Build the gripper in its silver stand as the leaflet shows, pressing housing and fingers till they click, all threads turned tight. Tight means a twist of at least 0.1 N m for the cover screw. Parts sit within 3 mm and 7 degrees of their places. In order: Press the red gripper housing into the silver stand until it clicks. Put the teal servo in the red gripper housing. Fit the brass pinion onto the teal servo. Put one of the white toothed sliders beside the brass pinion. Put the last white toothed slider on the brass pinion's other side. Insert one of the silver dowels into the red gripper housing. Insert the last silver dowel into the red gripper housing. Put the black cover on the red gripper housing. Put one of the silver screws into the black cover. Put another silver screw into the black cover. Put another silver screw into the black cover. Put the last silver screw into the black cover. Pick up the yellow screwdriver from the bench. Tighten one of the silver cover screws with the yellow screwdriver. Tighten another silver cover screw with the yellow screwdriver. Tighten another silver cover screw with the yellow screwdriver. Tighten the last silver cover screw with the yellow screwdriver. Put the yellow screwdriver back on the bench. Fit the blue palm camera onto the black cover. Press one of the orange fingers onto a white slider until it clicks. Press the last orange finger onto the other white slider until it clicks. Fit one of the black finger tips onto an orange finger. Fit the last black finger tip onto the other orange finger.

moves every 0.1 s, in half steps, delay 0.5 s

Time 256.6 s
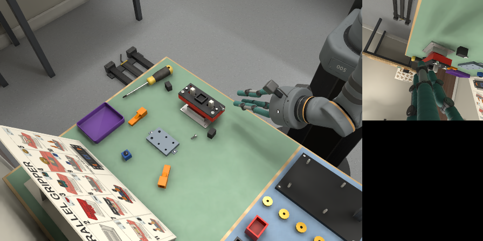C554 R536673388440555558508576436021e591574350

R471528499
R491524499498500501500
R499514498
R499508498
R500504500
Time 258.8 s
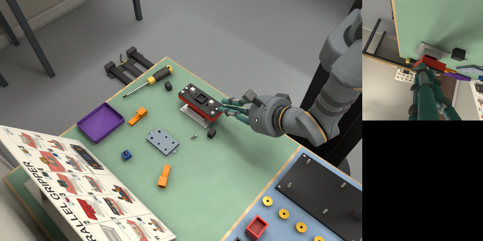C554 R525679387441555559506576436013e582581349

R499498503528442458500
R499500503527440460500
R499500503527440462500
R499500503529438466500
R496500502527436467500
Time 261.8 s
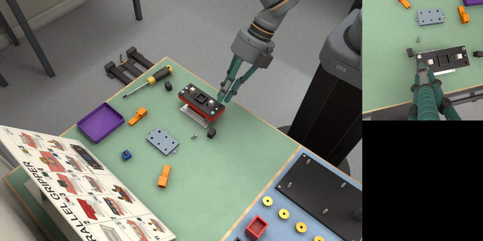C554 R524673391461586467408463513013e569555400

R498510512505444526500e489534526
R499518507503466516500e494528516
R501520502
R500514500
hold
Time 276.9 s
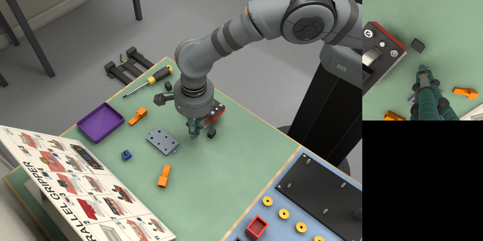C554 R502690372500600500565500424005e552587369

R503496501500580500500
R503496501500580500500
R503498501500580500500e503500501
R503498503499580498500e508508503
R503496503499580498500
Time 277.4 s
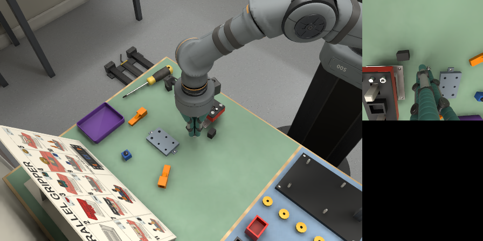C554 R502689372500600500496500400005e552586369

R503496501500580500500e504498500
R503498501502580499500
R505496502501580497500
R503496501499582498500e501498502
R503500503500582500500
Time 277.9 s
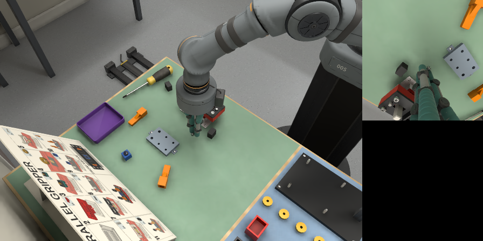C554 R503688373500600500429499430005e554585370

R505498502500580500500e505504502
R503498503500580500500
R503500503500580500500e505502502
R506506504500576500500e510504502
R508518503500550500500e508520503
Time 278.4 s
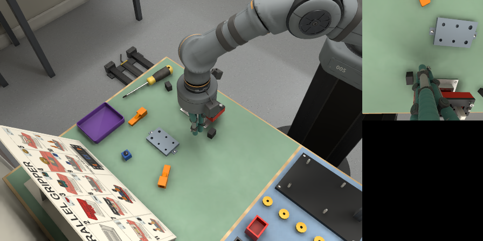C554 R504688373500600500400500497005e554584370

R507532501499522498500e506536504
R503530501500506500500
R501522502
R500514500
R502514499e500516500
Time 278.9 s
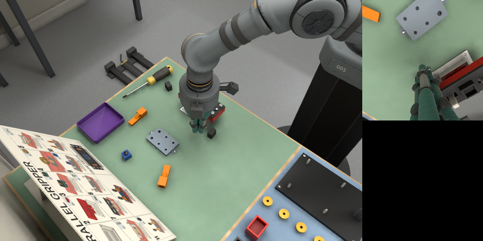C554 R505688374499600500423499563005e556584371

R500514500
R500512500
R498506501
hold
hold
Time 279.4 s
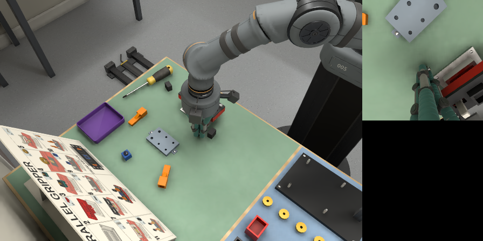C554 R506694374500600500426500567005e556590371

hold
hold
R500500500500500500512
hold
hold
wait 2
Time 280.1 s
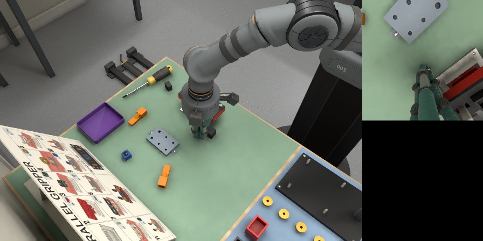C554 R506697375500600500426500567005e556593371

hold
hold
hold
R498490501
R494478502497500497500e498494505
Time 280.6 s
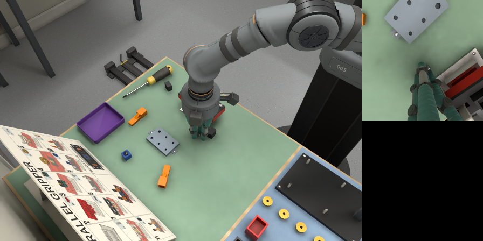C554 R506696374500600500426499567016e556592371

R485474506487500486500
R480480509476500473500
R473488509467500464500
R475492508462500462503
R478492509462500462500e384546575
R481492510463500464500e393558580
R481494510466500467500e404558580
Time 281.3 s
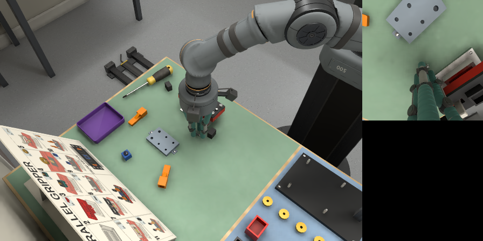C554 R505693375504600497426505567017e554592372

R482496510470502469500
R484494509474502474500
R485494511480502483500
R488496507488500492500
hold
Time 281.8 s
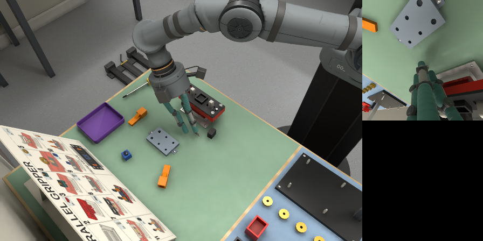C554 R499690377536588469435548559020e524601388

hold
R500500500
hold
hold
R519506494499498498500
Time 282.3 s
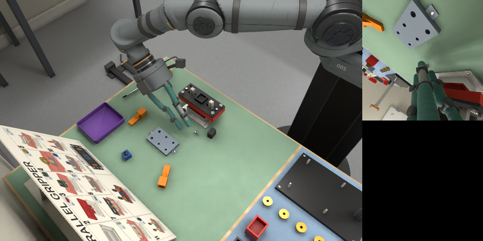C554 R494688379552571453447570548020e509612405

R537512489499494498500
R542520486500492500500e522498469
R537526491503492501500e520512470
R524524494e510512483
R508516499500498500500
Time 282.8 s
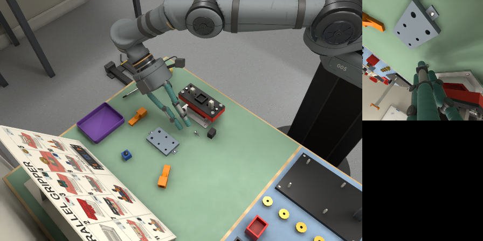C554 R494688379552571453447570547020e509613405

R499510503
hold
R499502498502500499490
hold
R499502498500500500500
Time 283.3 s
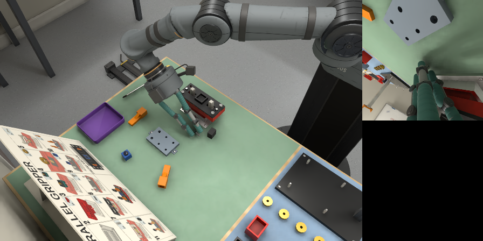C554 R503694376555571456445571545020e513613399

hold
hold
hold
hold
R500488500
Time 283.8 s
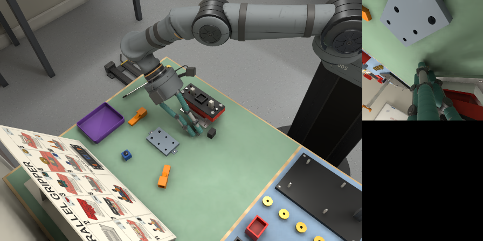C554 R503695377555571456445571545014e513614400

R500474500
R500448500
R500426504499498503500
R500418520495494513500
R503424533492488527500e542428502
R502446536488482542500e566444496
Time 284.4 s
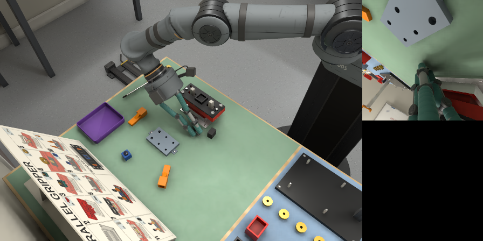C554 R503694377555571456445571544013e513613399

R503468532488474553500
R499484533489470557500
R500490535494470557500
R499490538496468558500
R500490535501466558500
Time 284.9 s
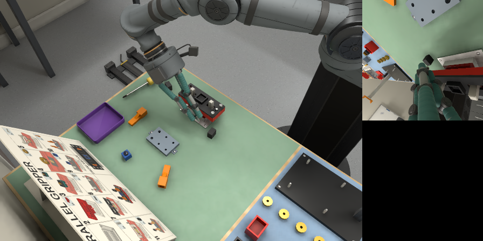C554 R503676381549575455436565540013e519596399

R500494537505466559500e595498499
R499494538509466557500e598502502
R499494539513466555500e595494508
R497494538516468554500e585470510
R500500537518472549500e565444509
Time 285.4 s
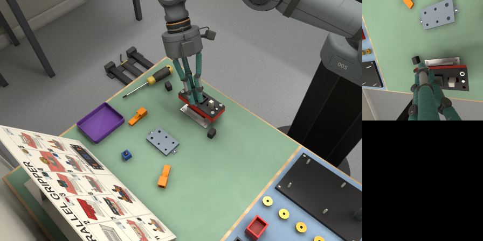C554 R503671389517588456404525513013e541588398

R499498533521474543500e544428505
R500500535521476539500e525434507
R500506546523476538500e514446513
R503514553524478536500e509468522
R504530540516486522500e497496523
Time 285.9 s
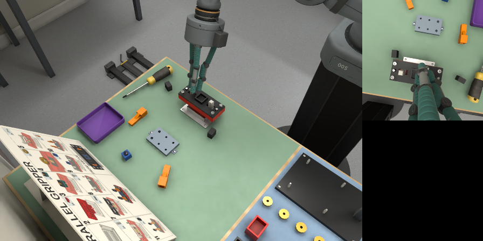C554 R503669399482591463405474482013e565586400

R504540520e486516519
R500534504e482512510
R501520502
hold
hold
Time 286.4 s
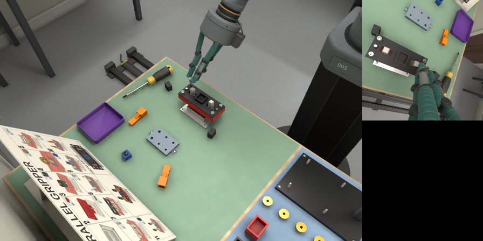C554 R503670410455585472427447455013e573571403

R500500500
hold
hold
hold
R499502503
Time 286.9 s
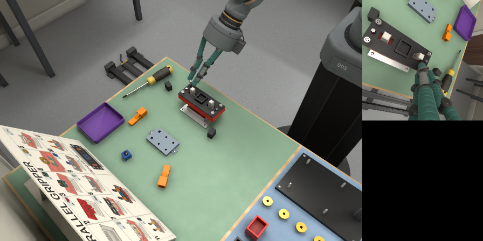C554 R503677413453584473430446452013e570574406

R498506505
R497508503e489500505
R498506501e488494503
R500506500e493498503
Re494496502
R500502500
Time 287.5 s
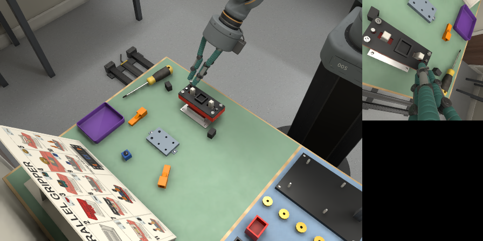C554 R503678413453584473430446452013e570574406

R500504500
hold
hold
hold
R500502500e493496503
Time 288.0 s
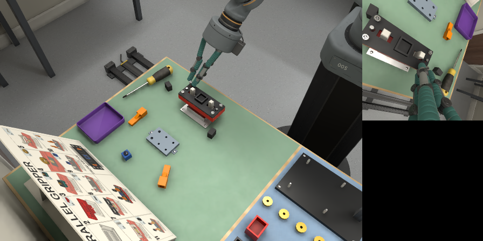C554 R503679413453584473430446452013e567574407

R500506500e489496505
R498506501e491498504
R500506500e494500502
hold
hold
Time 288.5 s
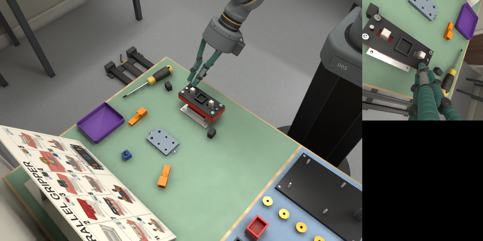C554 R503680413453584473430446452013e567574407

hold
hold
R500500500
R500498500
R499496498e492490501
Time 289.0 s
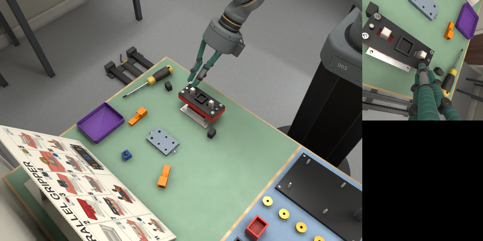C554 R503680413453584473430446452012e565573408

R499496498500502500500e492490501
R500500500e493494503
R502504499e494496502
R500504500e494496502
Re496498502
R500502500
R500502500
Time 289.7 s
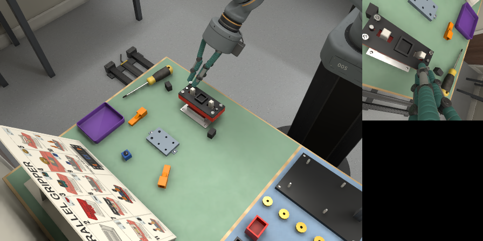C554 R503680413453584474430446453012e564572408

hold
hold
R500500500500500500506
hold
hold
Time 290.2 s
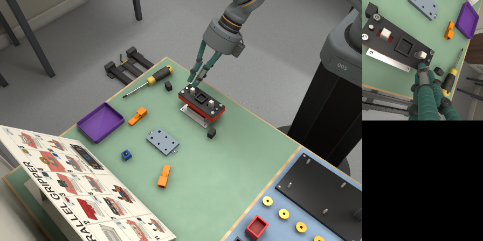C554 R503681413453584474430446453012e563571409

hold
hold
hold
R500488500
R500470500
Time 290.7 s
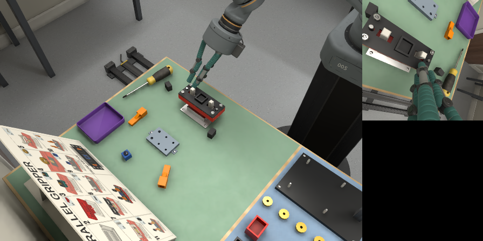C554 R503681413453584474430446453018e563571409

R500444500
R500424500
R500414500
R499416498
R500438500
R500462500
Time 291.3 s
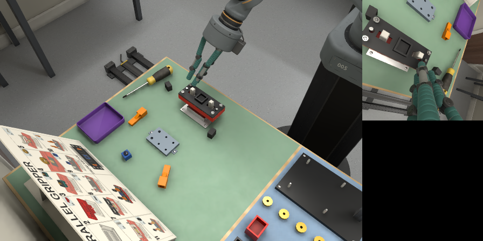C554 R503676413453584474430446453018e564569408

R500482500
hold
hold
hold
R498500501
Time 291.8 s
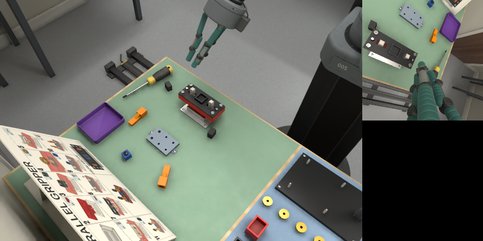C554 R503657413453584474430447453018e568555403

R492498508501502502500
R481496517502508506500
R467490529502514510500
R455486543504520514500
R449482559504528516500
R445476575507534517500
